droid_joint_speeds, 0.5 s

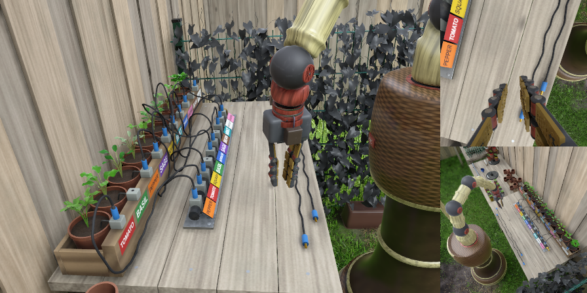R joints -38 15 51 77 -14 41 -59, 491 307 126, 6 -16 -98, -95 -32 0, 22. Torso joints 312. Base. Camera 524 1026 579, 13 -88 -45, -99 -11 -7

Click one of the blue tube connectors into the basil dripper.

[-0.13, 0.12, 0.08, -0.05, 0.56, -0.32, 0.10, 0.83, 0.000, 0.000, 0.000, 0.000]
